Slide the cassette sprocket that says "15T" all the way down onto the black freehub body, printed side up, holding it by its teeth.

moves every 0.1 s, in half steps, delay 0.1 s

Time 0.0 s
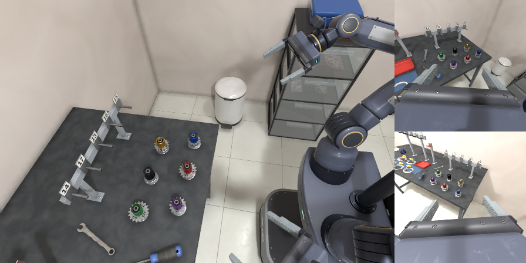C554 R556630402414546477466483593110e680620396 L523635275438543566573500568110e637607246

hold
R500496500 L500496500
R500486500e500486500 L500486500e500486500
R500472500e500470500 L500472500e500470500
R500458500e500458500 L500458500e500458500
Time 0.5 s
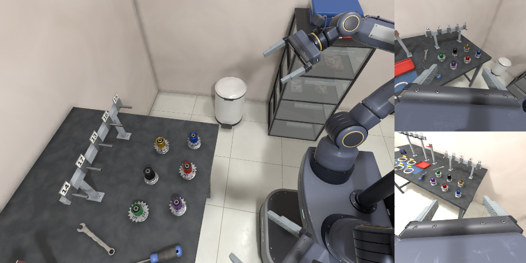C554 R556627402414546477466483593110e680617396 L523632275438543566573500568110e637604246

R500448500e498456500 L500448500e500456500
R500446500e498454500 L500444500e500456500
R500452500e500456500 L500452500e500456500
R500458500e500456500 L502458500e500456500
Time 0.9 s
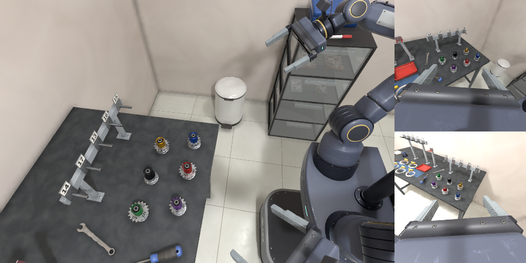C554 R556616402414546477466483593110e680607396 L523621275438543566573500568110e637595246

R500456500e500456500 L502456500e500456500
R502456500e500456500 L500456500e500456500
R502456500e500458500 L500458500e500458500
R500458500e500458500 L500458500e500458500
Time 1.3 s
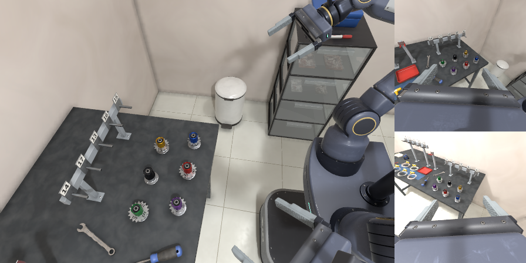C554 R556607402414546477466483593110e680598396 L523613275438543566573500568110e637586246

R500456500e500456500 L500454500e500458500
R500458500e500458500 L500458500e500458500
R500462500e502458500 L500462502e500458500
R500470500e502460502 L500472500e500458500
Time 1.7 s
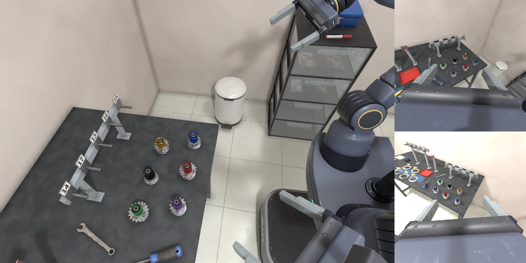C554 R556598402414546477466483593110e680589396 L523603275438543566573500568110e637576246

R500486500e502476502 L502486500e500474500
hold
hold
hold
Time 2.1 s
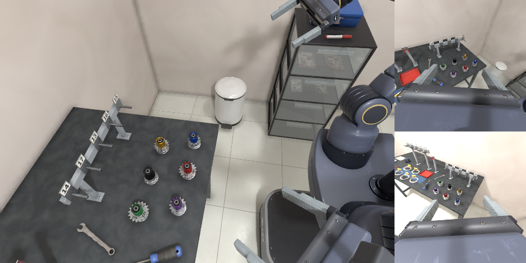C554 R556596402414546477466483593110e680586396 L523602275438543566573500568110e637573246

hold
R484508496500500498500 L500498500
R462520491500502496500
R440534485500504494500
R426544482498504494500
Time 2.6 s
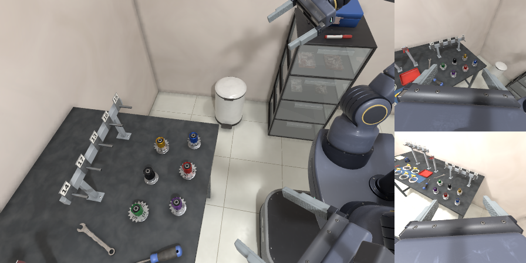C554 R551599400415547478467483593110e674582397 L523602275438543566573500568110e637573246

R416552482498506492500
R410556480498506492500
R405558478498506492500
R407558478498506492500
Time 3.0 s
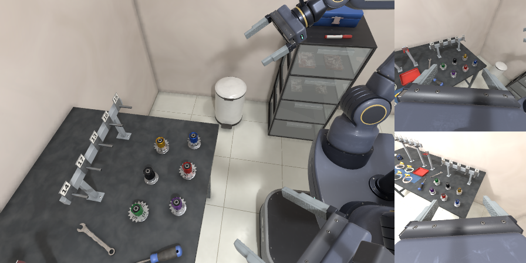C554 R532611396417552480469487594110e655573400 L523602275438543566573500568110e637573246

R410560480500506490500
R410562480500506490500
R412562480498508492500
R411564478498508492500
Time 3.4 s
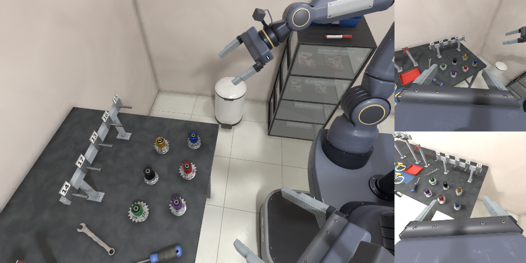C554 R512624391421558484473490596110e632570404 L523602275438543566573500568110e637573246

R414566480498506490500
R414568480498506490500e384510487
R416568482498508490500e387512465
R415568478500508492500e387516453
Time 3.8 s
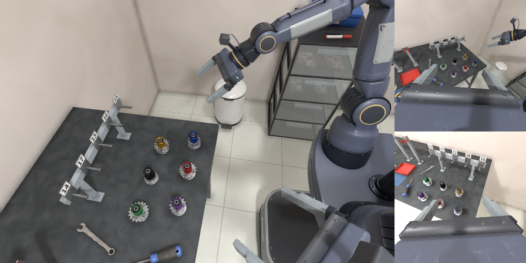C554 R494639387425564486477494597110e607572402 L523602276438543566573500568110e637573246

R418572482500508490500e391524448
R420574484498506490500e393532444
R424572484498506490500e401542442
R422576482500508490500e401552438
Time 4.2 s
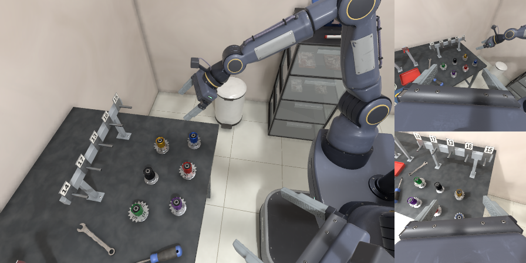C554 R476655383429570489481497598110e584579391 L523602275438543566573500568110e637573246

R426576482500508490500e407560440
R428578484498508490500e411568446
R438570485498506492500e425568458
R448560489498506492500e439566469
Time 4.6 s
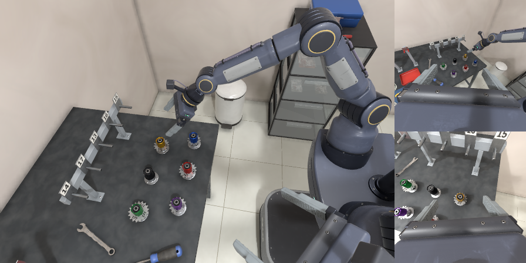C554 R460672378435575492486499599110e566593380 L523602275438543566573500568110e637573246

R464542493
R478526496500502498500
R490510498
hold
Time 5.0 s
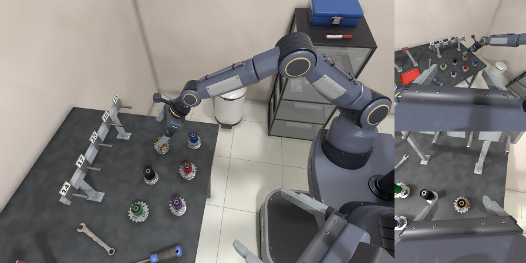C554 R452681377438578493489500599110e560601377 L523602275438543566573500568110e637573246

hold
R502498502
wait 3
R504496502
hold
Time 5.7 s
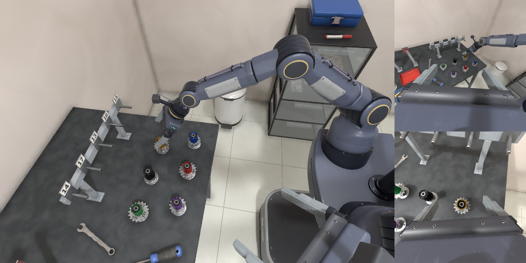C554 R452681377437578493489500599110e560601377 L523602275438543566573500568110e637573246

hold
hold
R498516500500502500473
R494534500
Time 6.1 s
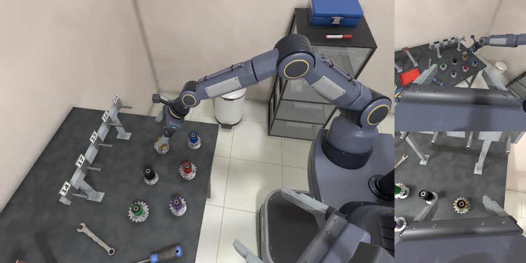C554 R452682377437578493489500599110e559601377 L523602275438543566573500568110e637573246

R490552502
R490560502500502500500
R494568500
R498566498500502500500e478542490
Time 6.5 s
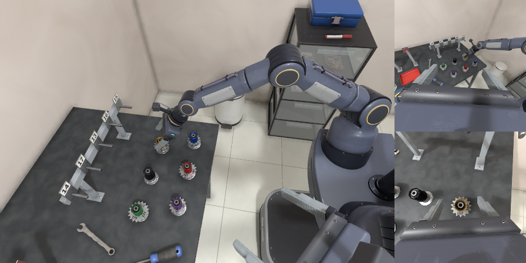C554 R450695377438578494490500600083e554609376 L523602275438543566573500568110e637573246

R500558502e482536494
R500544500
R502530502
R504520500
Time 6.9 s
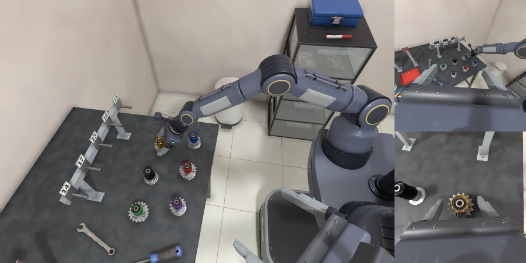C554 R450705377438578494491500600083e551615376 L523602275438543566573500568110e637573246

R502508502
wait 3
R502498500500500500460
R502498500500500500460
R502498500500500500460
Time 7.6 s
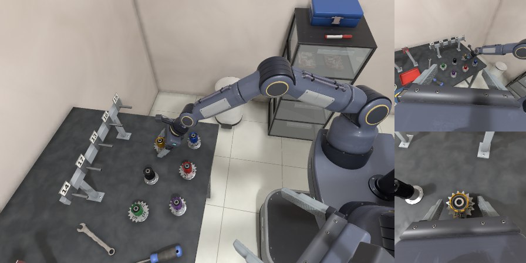C554 R450706377438578494491500600083e551616376 L523602275438543566573500568110e637573246

hold
R502498500500500500460
R502498500500500500460
R502498500500500500490
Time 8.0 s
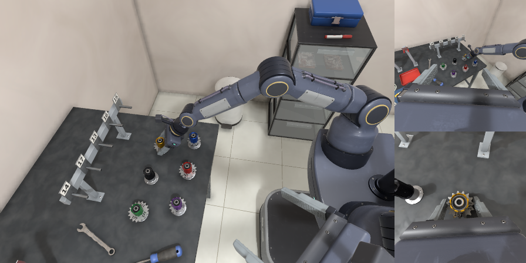C554 R450706377438578495491500600063e551616376 L523602275438543566573500568110e637573246

R502498500500500502490
R502498500500500502490
hold
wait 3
R502492500
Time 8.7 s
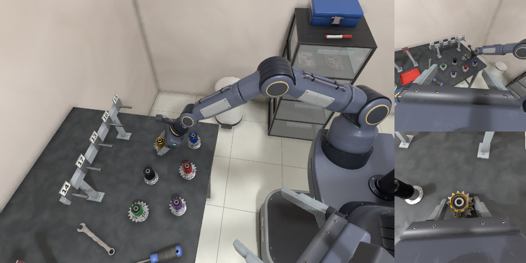C554 R450706377437578495491499600063e551616376 L523602275438543566573500568110e637573246

R502484500
R502472500
R502464500
R502456500
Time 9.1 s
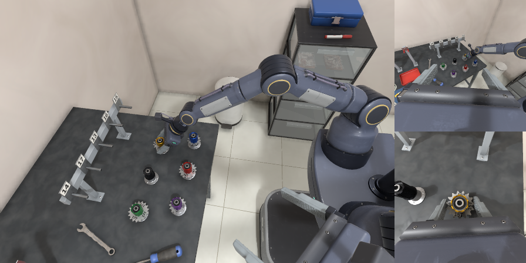C554 R450702377437578495491500600063e552613375 L523602275438543566573500568110e637573246

R502452498
R502448492500498498500
R498448482500494498500
R491458460502486496500
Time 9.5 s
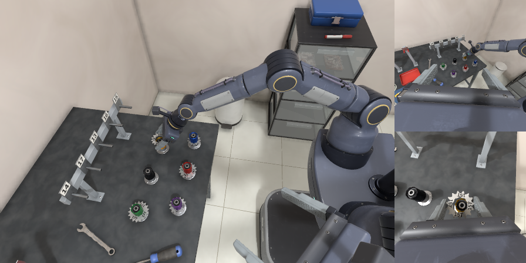C554 R449691375438578493489500599063e555608373 L523602275438543566573500568110e637573246

R487474434506478494500
R482490408506470492500
R480498394506468490500
R482504400506470492500
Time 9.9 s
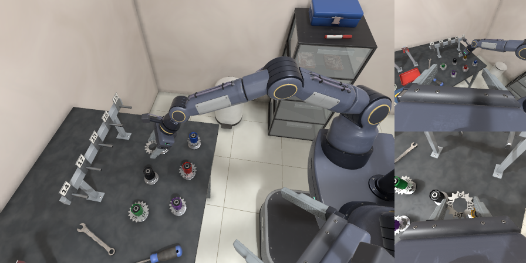C554 R445688357445582485469497595063e552615367 L523602275438543566573500568110e637573246

R484502418506474494500
R489502438504480496500
R495502460502486496500
R500500480
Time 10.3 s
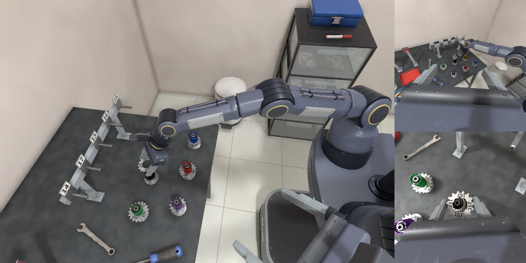C554 R443689343451585480455495589063e548626362 L523602275438543566573500568110e637573246

hold
hold
hold
R500510502492490506500
R500522500486478510500
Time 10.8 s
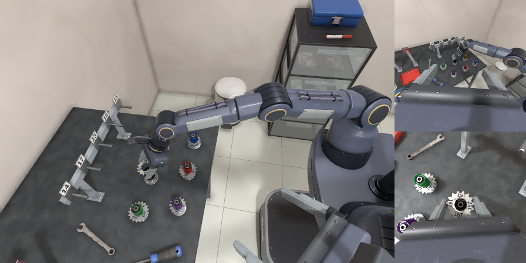C554 R443690342452585479454495589063e548627363 L523602275438543566573500568110e637573246

R502528502484476512500
R502524500486480512500
R502518500
R502510500496496502500
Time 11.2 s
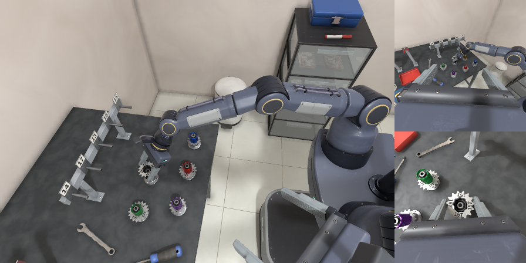C554 R442696342449578463441500581063e547628371 L523602275438543566573500568110e637573246

R504504500
R504502502500500500500
hold
hold
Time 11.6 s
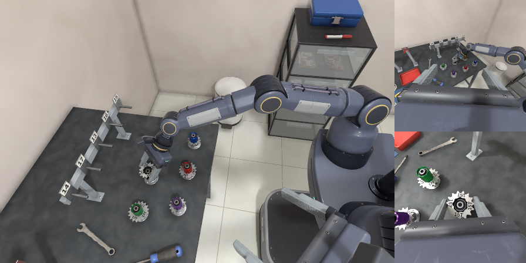C554 R442697342450578462440500580063e547628371 L523602275438543566573500568110e637573246

R502500500
R502504500
R502506500
R502508502
R502510502
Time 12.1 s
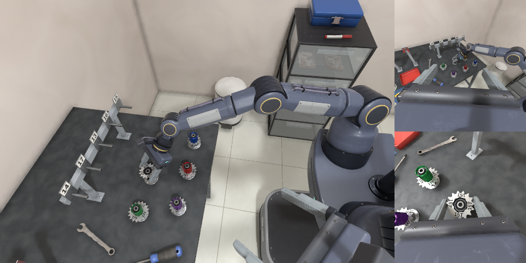C554 R442698342449578463440500580063e547629371 L523602275438543566573500568110e637573246

R502512502
R502504502
hold
hold
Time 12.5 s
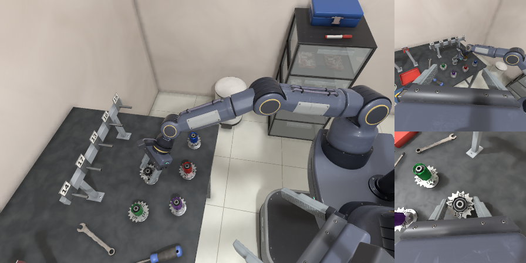C554 R442700342450578463440500580063e546630371 L523602275438543566573500568110e637573246

R502508500
R502516500
R502522500
R502522502
R502520502
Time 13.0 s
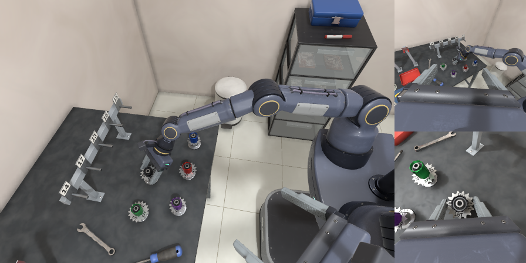C554 R442704342450578463440500580063e546633371 L523602275438543566573500568110e637573246

R502512502
R502506502
R502504500
hold
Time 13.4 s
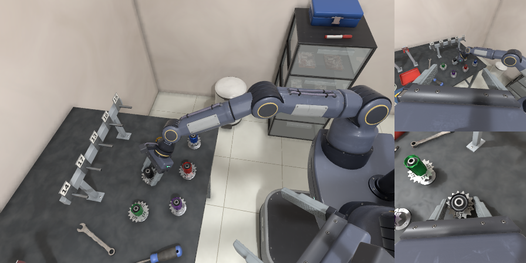C554 R442706342449578463440500580063e546634371 L523602275438543566573500568110e637573246

hold
R502502500500500500519
hold
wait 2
R502498502
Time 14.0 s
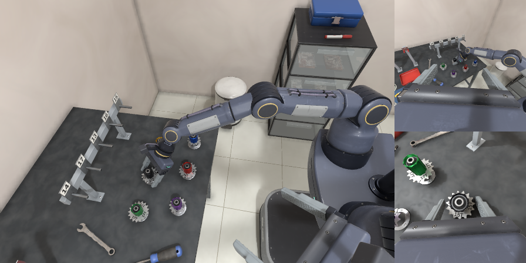C554 R442707341449578463441500580082e546635371 L523602275438543566573500568110e637573246

hold
R504496502500500500528
R504484502
R504468502
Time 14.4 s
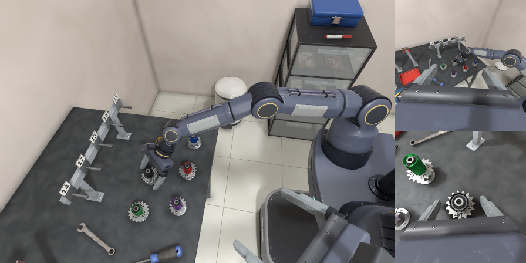C554 R442706342449578463441500580110e546634371 L523602275438543566573500568110e637573246

R506450504
R510436506
R518422512
R526418519
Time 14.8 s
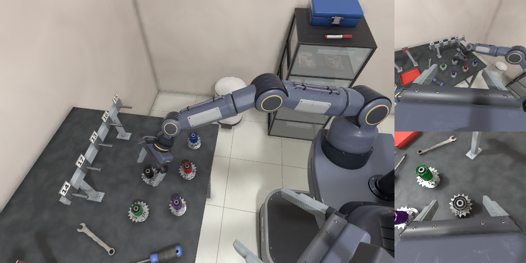C554 R444693343449578463441500580110e548623372 L523602275438543566573500568110e637573246

R535416527
R541424527
R539440525
R530456521
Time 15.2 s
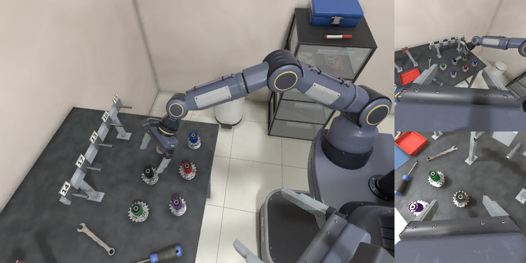C554 R452678348449578463441500580110e556607376 L523602275438543566573500568110e637573246

R516478512
hold
hold
hold
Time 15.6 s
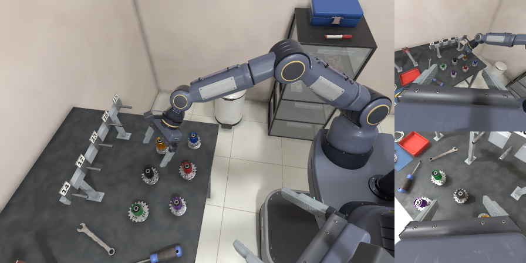C554 R453675350449578463441500580110e557604377 L523602275438543566573500568110e637573246

hold
hold
hold
hold
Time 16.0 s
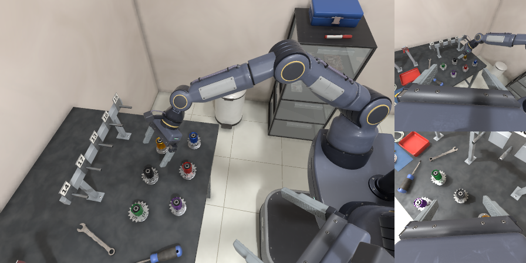C554 R453675350449578463441500580110e557604377 L523602275438543566573500568110e637573246

hold
hold
hold
hold
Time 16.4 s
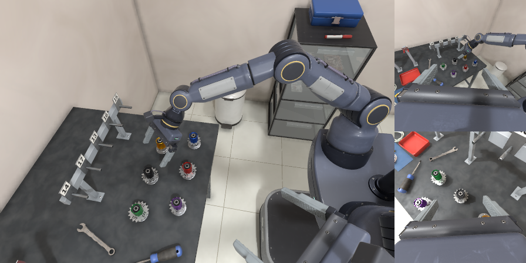C554 R453675350450578463441500580110e557604377 L523602275438543566573500568110e637573246

done
